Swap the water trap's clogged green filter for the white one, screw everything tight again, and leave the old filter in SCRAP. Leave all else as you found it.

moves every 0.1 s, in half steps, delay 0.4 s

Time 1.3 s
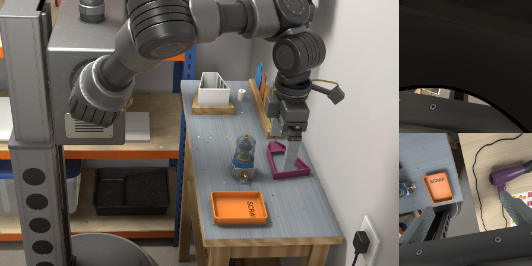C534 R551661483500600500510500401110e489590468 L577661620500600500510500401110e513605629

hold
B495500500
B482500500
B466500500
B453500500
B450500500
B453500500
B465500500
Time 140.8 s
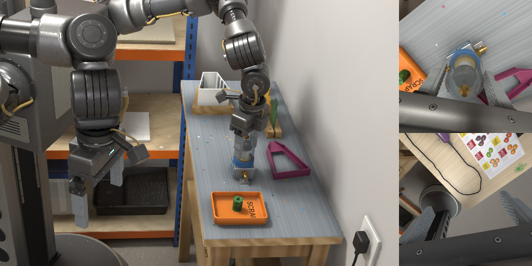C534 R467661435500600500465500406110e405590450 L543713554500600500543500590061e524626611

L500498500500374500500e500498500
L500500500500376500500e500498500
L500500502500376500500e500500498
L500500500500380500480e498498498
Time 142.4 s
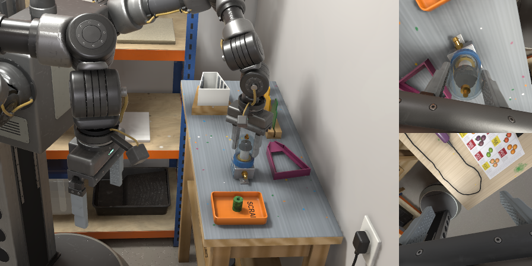C534 R467661435500600500465500406110e405590450 L543713554500600500428500569051e522621609

L500500502500616500500e500502500
L500500502500616500500e500500500
L500500502500616500500e500500500
L500500502500616500500e500500500
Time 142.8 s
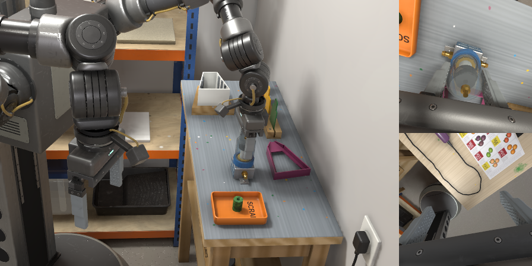C534 R467661435500600500465500406110e405590450 L543713554500600500504500600051e520618608

L500500502500614500500e500500500
L500500502500616500500e498498500
L500500502500618500500e500500500
L500500502500616500500e500500500
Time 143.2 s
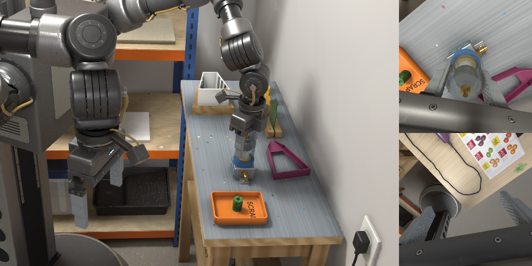C534 R467661435500600500465500406110e405590450 L543713554500600500577500564051e520618608

L500500502500616500500e502500500
L500500502500614500500e502502500
L500500502500606500500
L500500502500592500500e500502500
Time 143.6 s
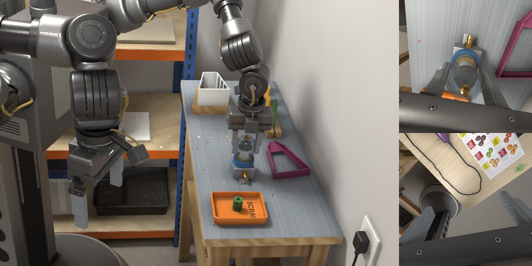C534 R467661435500600500465500406110e405590450 L543713554500600500599500485051e520618608

L500500502500576500500
L500500502500564500500
L500500502500554500500
L500500502500542500500
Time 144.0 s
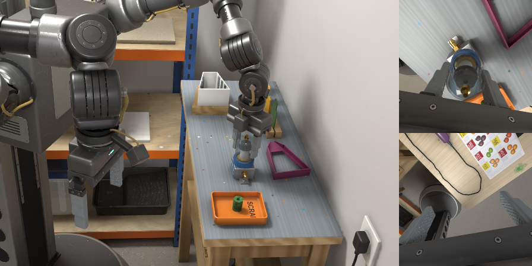C534 R467661435500600500465500406110e405590450 L543713554500600500562500421051e520618608

L500500502500528500500
hold
hold
hold
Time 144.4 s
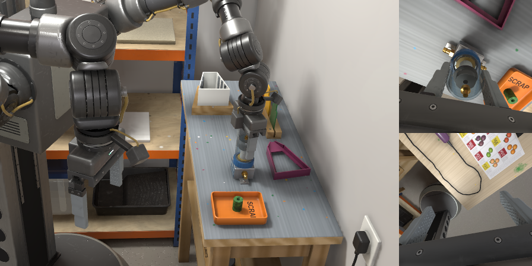C534 R467661435500600500465500406110e405590450 L543713554500600500529500404051e519616607

L498498500500500500500
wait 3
L498498500500500500515
hold
hold
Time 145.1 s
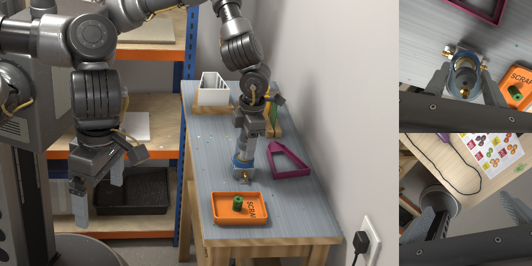C534 R467661435500600500465500406110e405590450 L544713554500600500524500403051e518616607

L500500502
L500496502
L500482500500504500500
L498460500500504500540
L498430500500502500540
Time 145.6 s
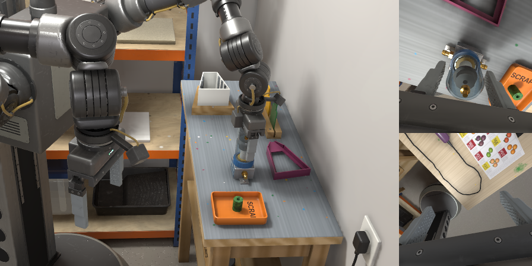C534 R467661435500600500465500406110e405590450 L543713554500600500524500403066e518616607

L498406500500500500540
L498396500500500500535
L500402500
L500424500
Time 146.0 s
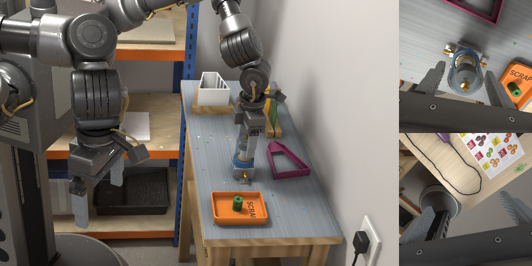C534 R467661435500600500465500406110e405590450 L543707554500600500522500403068e516611608

L500450500
L500476500
hold
hold
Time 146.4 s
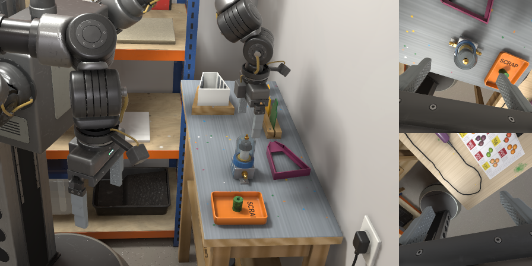C534 R467661435500600500465500406110e405590450 L543687554500600500522500403110e508601609

hold
hold
hold
hold
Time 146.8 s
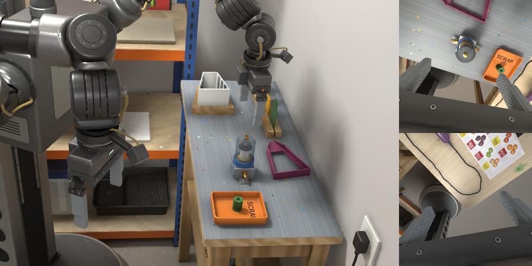C534 R467661435500600500465500406110e405590450 L543682554500600500522500403110e507599608

hold
hold
hold
hold
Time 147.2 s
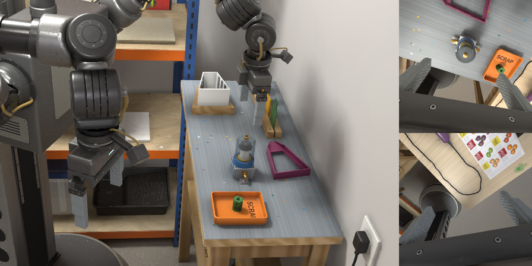C534 R467661435500600500465500406110e405590450 L543682554500600500522500403110e507599608

hold
hold
hold
hold
